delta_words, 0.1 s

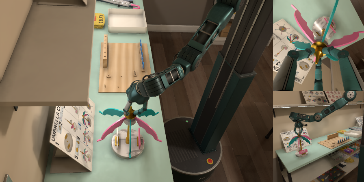R 41 903 742, -21 98 -1, 33 6 -94, 24, tips 0 -20 153, 18 10 152, -17 10 152. Base. Camera 1183, 5 72 69, 100 -7 0

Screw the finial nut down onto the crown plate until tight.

R up 1 near 1 ccw 15 open 2t500500500i501501500m499501500 B500500500
